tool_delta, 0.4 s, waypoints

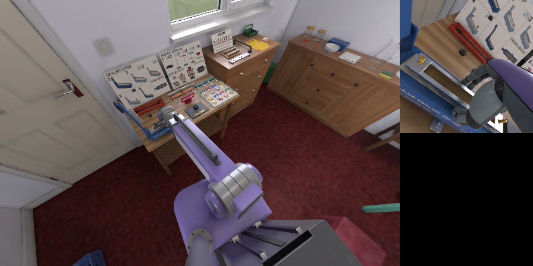R -254 760 583, 2 100 2, -61 0 79, 46, tips 15 17 122, 24 78 124, 6 79 123, -8 29 67, -17 31 58. Base. Camera 831, 0 84 55, 100 0 0

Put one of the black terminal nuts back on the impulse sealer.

R500500492500500500504t500497500i500502499m500502500r499501509l500501510 B500500500
